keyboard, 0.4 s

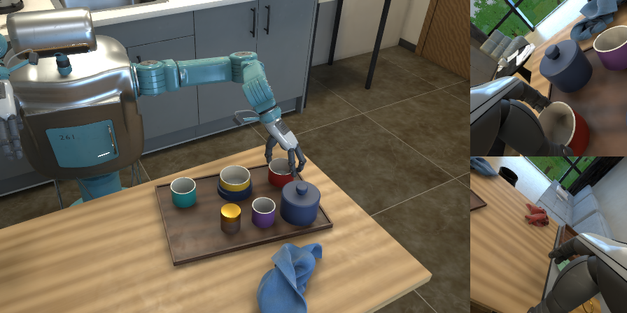R -494 575 781, 0 100 0, 31 0 -95, 96, tips 15 -12 123, 21 106 124, 4 106 125. L 141 757 917, 0 100 0, -79 0 62, 69, tips 16 -7 125, 21 -93 128, 4 -90 125. Base. Camera 823, 1 62 78, 100 -1 0

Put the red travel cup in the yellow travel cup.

L> a19 r48 s7 e1 x15
